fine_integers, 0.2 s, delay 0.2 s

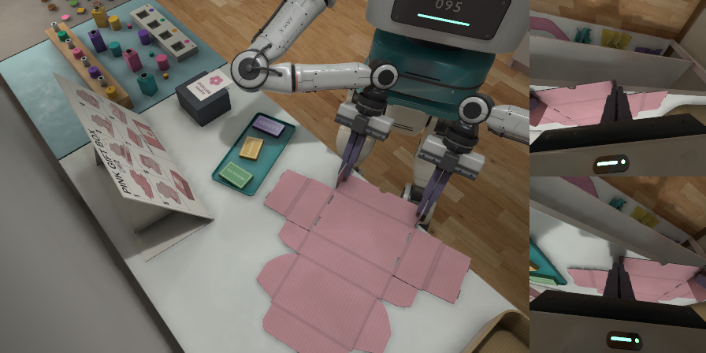R 327 -107 29, 53 -8 -84, 16 99 1, 2. L 361 100 28, 53 -9 -85, 16 99 0, 2. Base. Camera 932 -30 910, -49 -25 -84, -39 92 -5
32657,-10729,2914,2094,25661,-532,181,36091,9983,2753,2030,25727,-627,181,0,0,0

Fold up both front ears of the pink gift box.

32993,-10749,3034,2329,27048,-420,48,36617,9977,3065,2316,27052,-403,0,-14,1,0
